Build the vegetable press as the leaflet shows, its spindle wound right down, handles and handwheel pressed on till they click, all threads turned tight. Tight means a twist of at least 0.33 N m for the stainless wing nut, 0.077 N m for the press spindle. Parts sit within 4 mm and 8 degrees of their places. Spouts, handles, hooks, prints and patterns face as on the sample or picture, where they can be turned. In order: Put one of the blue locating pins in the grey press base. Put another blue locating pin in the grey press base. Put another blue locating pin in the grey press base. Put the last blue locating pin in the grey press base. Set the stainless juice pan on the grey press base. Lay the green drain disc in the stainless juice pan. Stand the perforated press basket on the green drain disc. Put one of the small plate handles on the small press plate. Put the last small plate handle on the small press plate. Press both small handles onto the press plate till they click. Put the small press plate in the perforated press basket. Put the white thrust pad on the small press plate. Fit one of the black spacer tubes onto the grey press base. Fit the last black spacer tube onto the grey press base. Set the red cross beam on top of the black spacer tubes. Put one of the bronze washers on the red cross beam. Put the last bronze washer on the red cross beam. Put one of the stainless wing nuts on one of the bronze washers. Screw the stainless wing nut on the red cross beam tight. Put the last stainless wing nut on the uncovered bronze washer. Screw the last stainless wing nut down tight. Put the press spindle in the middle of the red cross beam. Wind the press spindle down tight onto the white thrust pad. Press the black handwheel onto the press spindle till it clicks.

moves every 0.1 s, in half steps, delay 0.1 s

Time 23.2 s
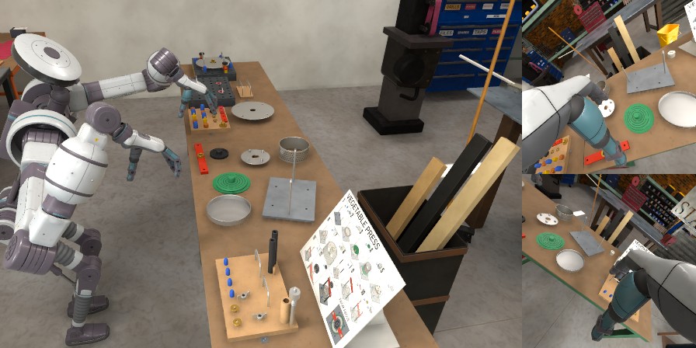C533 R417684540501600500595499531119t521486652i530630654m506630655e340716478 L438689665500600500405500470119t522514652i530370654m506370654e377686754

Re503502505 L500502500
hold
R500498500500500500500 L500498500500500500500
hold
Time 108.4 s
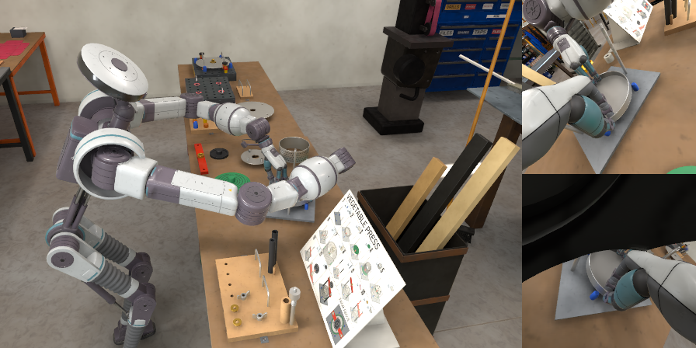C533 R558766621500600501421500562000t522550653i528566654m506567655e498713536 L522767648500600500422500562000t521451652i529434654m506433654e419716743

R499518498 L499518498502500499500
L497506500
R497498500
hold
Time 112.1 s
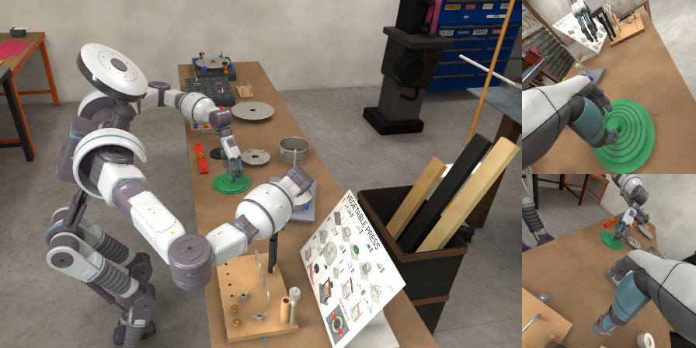C533 R518745562501600500467500595107t521494653i530621655m506621654e457702456 L472765665499600500440500580044t521474653i530410655m506410655e376710764

hold
R501502502 L500500500
hold
hold
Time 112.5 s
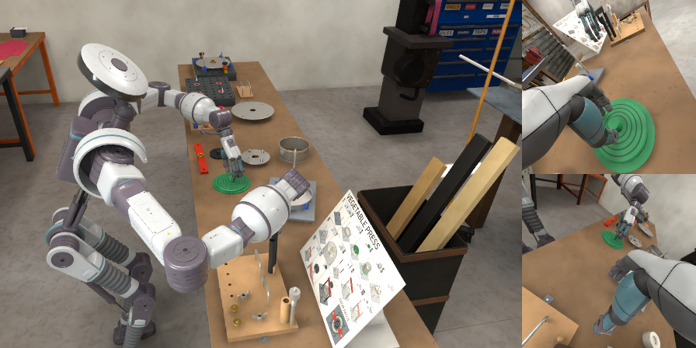C533 R516747561500600500469501595107t521494653i530621655m506621654e455702455 L473765666499600500440500580044t521474653i530410655m506410655e376710764

hold
hold
R500502500
R500502500
hold
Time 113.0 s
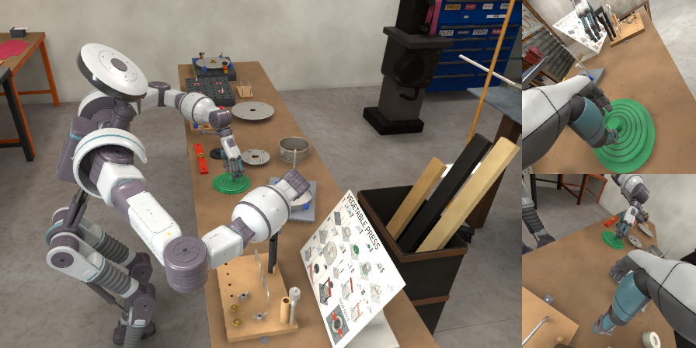C533 R516747561500600500469500595107t521494653i530621655m506621654e455702455 L472765666499600500440500580044t521474653i530410655m506410655e376710764

hold
L497516500
L497532500
L497538500
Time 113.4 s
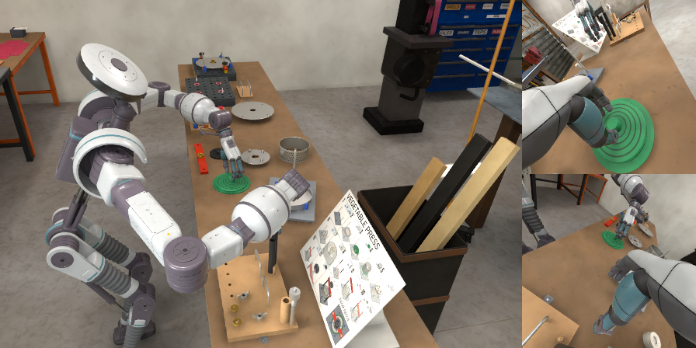C533 R516747561500600500469500595107t521494653i530621655m506621654e455702455 L472767665499600500440500580044t521474653i530410655m506410655e375710764

L499530498t501497500i500502500m500502500
L500518500t501494500i500505500m500505500
Lm500505500
Lt500495500i500505500m500505500
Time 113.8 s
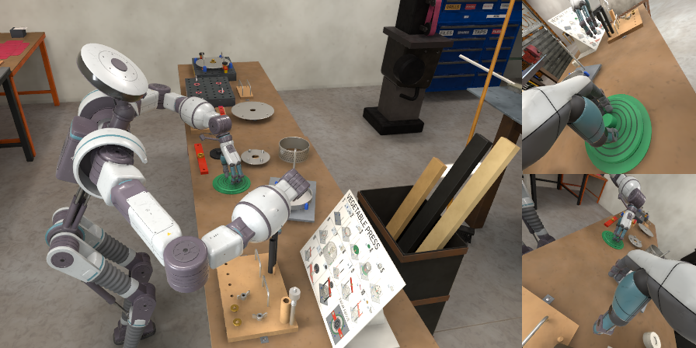C533 R516747561500600500469500595107t521494653i530621655m506621654e455702455 L472772665499600500441500580037t522470653i530413655m506413655e375713764

L500500500t500496500i500505500m500505500
Lt500496500i500505500m500505500
Lt499500500i500505500m500506500
Lt500501500i500505500m500506500
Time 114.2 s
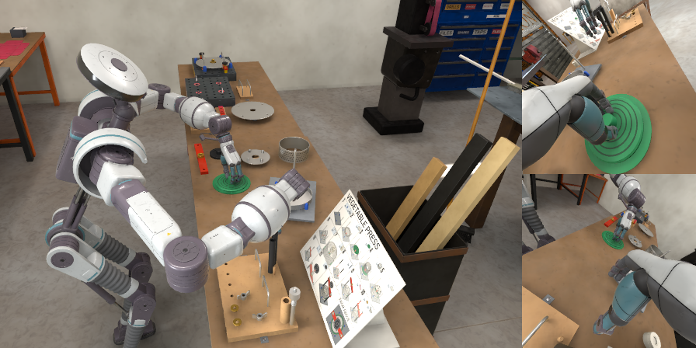C533 R516747561500600500469500595107t521494653i530621655m506621654e455702455 L472772665499600500440500580028t522467653i530418655m506419655e375713764

Lt500497499i500502499m500501499
Lt501489497i500505498m500502498
Lt501481495i500508497m501503497
Lt501481495i500509497m501505498
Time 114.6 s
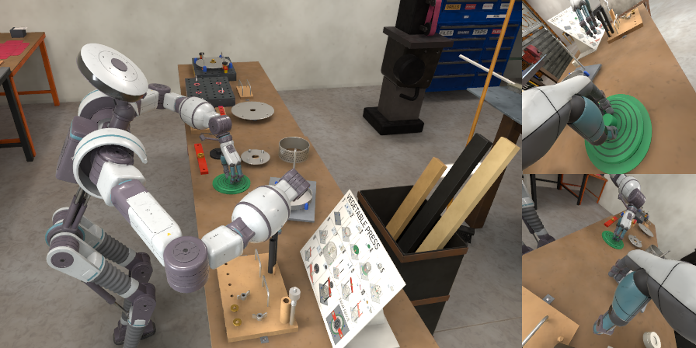C533 R516747561500600500469500595107t521494653i530621655m506621654e455702455 L472772665499600500440500580026t522466653i530420654m505420654e375713764

Lt501483496
L500496500t501489498i499506499m500504499
L500486500
L503470498
L519450489502498499500t501488497i500509498m500506498e526478499
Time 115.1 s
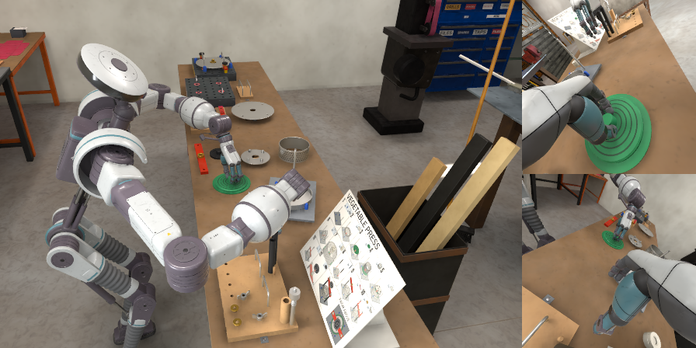C533 R516747561500600500469500595107t521494653i530621655m506621654e455702455 L472772665499600500440500580025t522465653i530419655m506419655e375713764

L538434481500496500500t501486496i500510497
L565436467500492500500t501484496i500511497
L586450456500490500500m501506498
L599466449500490500500
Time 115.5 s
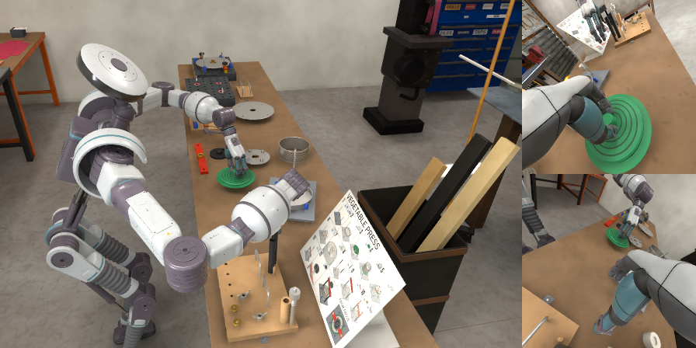C533 R516747561500600500469501595107t521494653i530621655m506621654e455702455 L479760662499600500438500578025t522465653i530420655m505420655e384710762

L602476450500490500500
L602482450502488499500e599502449
L601486448500488497500e594500446
L602490447500488497500e590502441
